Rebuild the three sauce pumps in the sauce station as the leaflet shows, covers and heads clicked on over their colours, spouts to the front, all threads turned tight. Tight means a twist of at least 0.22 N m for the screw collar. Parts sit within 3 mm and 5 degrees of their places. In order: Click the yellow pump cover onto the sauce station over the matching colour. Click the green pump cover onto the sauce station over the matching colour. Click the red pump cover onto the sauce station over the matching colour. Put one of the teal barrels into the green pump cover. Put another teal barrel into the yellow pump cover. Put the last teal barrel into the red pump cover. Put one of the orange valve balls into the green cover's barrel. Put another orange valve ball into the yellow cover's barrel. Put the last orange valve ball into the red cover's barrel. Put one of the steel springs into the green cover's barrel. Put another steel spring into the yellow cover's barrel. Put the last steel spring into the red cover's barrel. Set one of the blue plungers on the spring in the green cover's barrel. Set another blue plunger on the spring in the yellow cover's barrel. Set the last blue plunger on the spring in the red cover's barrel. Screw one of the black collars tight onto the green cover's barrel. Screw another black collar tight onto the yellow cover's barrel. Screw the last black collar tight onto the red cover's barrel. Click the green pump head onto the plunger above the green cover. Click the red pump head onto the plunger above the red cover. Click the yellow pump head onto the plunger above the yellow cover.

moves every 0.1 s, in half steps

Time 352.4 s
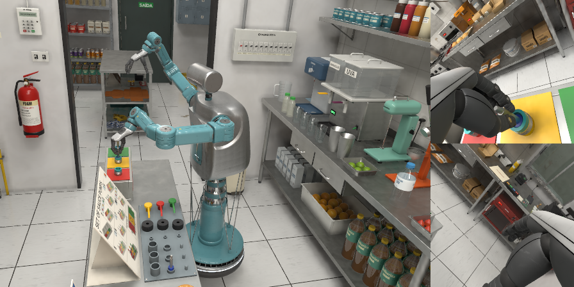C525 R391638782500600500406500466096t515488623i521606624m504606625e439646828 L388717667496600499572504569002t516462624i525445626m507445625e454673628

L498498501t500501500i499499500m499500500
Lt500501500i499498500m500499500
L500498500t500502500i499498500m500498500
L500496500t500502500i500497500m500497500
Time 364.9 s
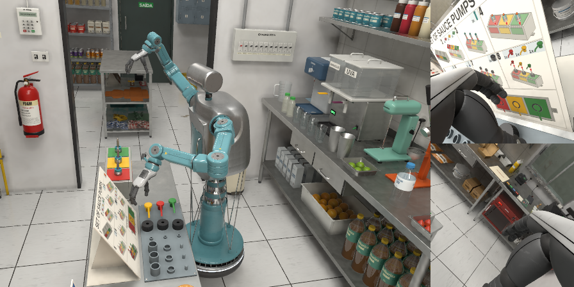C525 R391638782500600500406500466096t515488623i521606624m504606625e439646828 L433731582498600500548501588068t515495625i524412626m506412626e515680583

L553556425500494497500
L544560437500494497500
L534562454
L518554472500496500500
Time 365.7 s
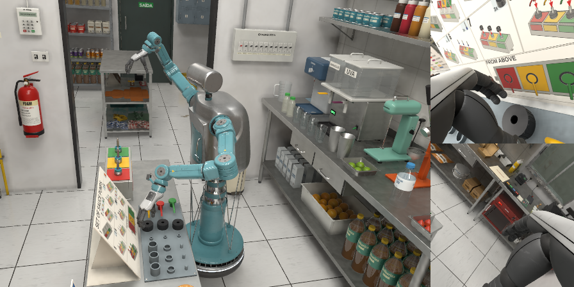C525 R391638782500600500406500466096t515488623i521606624m504606625e439646828 L442748569500600500544500590068t515495625i524412626m506412626e525682583

L500500500
L498502501m500503500
L500514503t500497500i500502500m500505500
L503526503
L501530502m500505500
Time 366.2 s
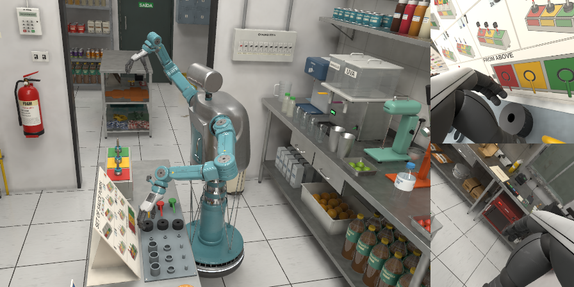C525 R391638782500600500406500466096t515488623i521606624m504606625e439646828 L443751569500600500544500590064t515494625i524413626m506416626e524683583

L501526502t500497500i500503500m500505500
L500518500m500505500
L500512500m500505500
Lt500497500i500503500m500506500
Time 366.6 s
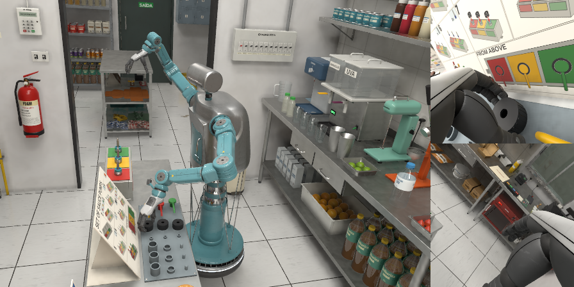C525 R391638782500600500406500466096t515488623i521606624m504606625e439646828 L443755569500600500544500590058t515491625i524415626m506421626e524684583

Lm500506500
Lt500497500i500503500m500506500
Lt500497500i500504500m500506500
Lt500496500i500504500m500506500
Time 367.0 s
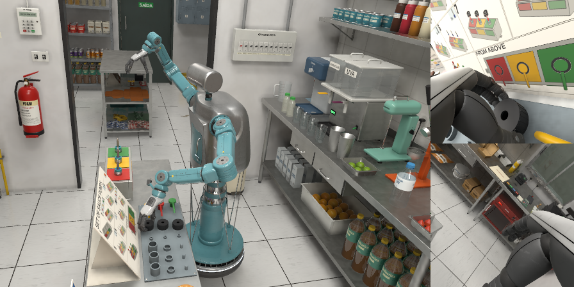C525 R391638782500600500406500466096t515488623i521606624m504606625e439646828 L443755569500600500544500590051t515489625i524418626m506428626e524684583

L500496500t500501499i500505499m500501499
L498480501i500506499m500500499
L498460504500502500500i500506499
L493438514500504500500i500505500
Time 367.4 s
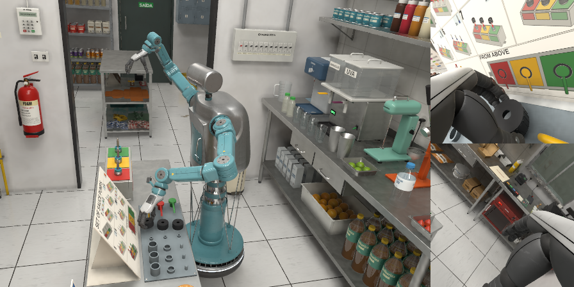C525 R391639782500600500406500466096t515488623i521606624m504606625e439646828 L442752570500600500545500589048t515490624i524425625m506429625e524683583

L486424527500506500500i500504500
L477420545500508500500i500504500
L469424560500510497500i500504500e475484498
L462432573500510497500i500504500e457486499
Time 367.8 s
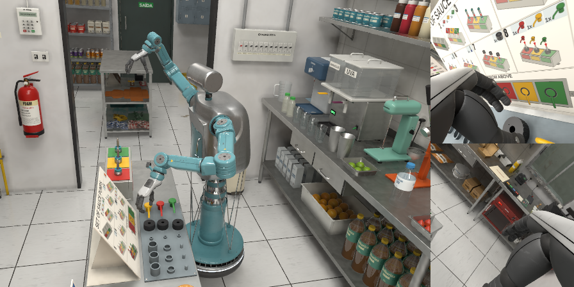C525 R391638782500600500406500466096t515488623i521606624m504606625e439646828 L438735579500600500550500587044t515489624i524431625m506429625e522679582

L458440581500510500500i500504500
L456450585500510500500i500504500
L455454589500510500500i500504500
L454458592500510500500i500504500
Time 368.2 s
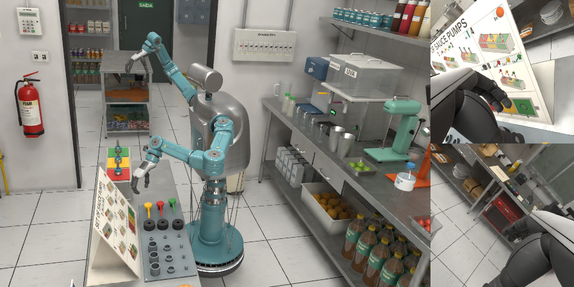C525 R391639782500600500406500466096t515488623i521606624m504606625e439646828 L429723597500600500556500583042t515489624i524435625m506429625e509679584

L454462592502510499500i500504500
L453464591502510499500i500504500e418488526
L451464592500510500500i500504500
L453464594500510500500i500504500
